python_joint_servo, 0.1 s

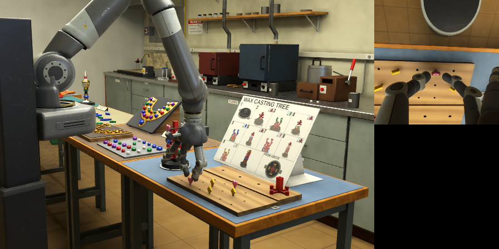R joints 21 37 -15 124 21 28 -144, 419 -238 45, 1 4 -100, 21 98 4, 27, tips 0 -26 176, 30 124 157, 0 24 179, -30 125 157. Torso joints 832. Base. Camera -616 -1223 480, 71 68 -19, 70 -72 1
arm.servo_j([0.373, 0.641, -0.261, 2.156, 0.359, 0.483, -2.513])
arm.gripper.move(0.027)
arm.move_thumb(0.000, -0.026, 0.176)
arm.move_index(0.030, 0.124, 0.157)
arm.move_middle(0.000, 0.024, 0.179)
arm.move_ring(-0.030, 0.125, 0.157)
torso.move(0.832)
base.move(0.000, 0.000, 0.000)

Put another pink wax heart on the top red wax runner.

arm.servo_j([0.393, 0.666, -0.239, 2.152, 0.377, 0.453, -2.518])
arm.move_index(0.030, 0.124, 0.158)
arm.move_ring(-0.030, 0.124, 0.158)
